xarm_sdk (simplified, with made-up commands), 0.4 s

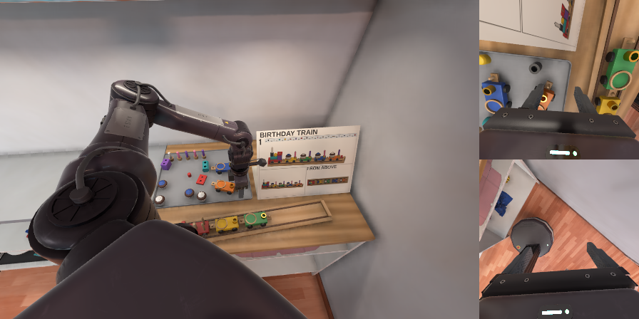R 264 -361 272, 0 0 -100, 0 -100 0, 110. L 426 340 65, 0 0 -100, -64 -77 0, 61. Base. Head 42 48. Camera 112 53 720, 49 45 -74, 67 -74 0
right.set_servo_cartesian([263.7, -360.7, 272.1, -179.9, 0.2, 0.1])
right.set_gripper_position(850)
left.set_servo_cartesian([425.8, 340.4, 64.5, 179.8, 0.1, -40.1])
left.set_gripper_position(473)
base.move(0.0, 0.0, 0.0)
head.move(42.4, 48.0)

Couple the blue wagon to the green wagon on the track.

right.set_servo_cartesian([263.9, -360.5, 272.1, -179.9, 0.2, 0.1])
left.set_servo_cartesian([469.7, 453.4, 64.3, 179.9, 0.0, -41.3])
base.move(0.0, -0.1, 0.0)
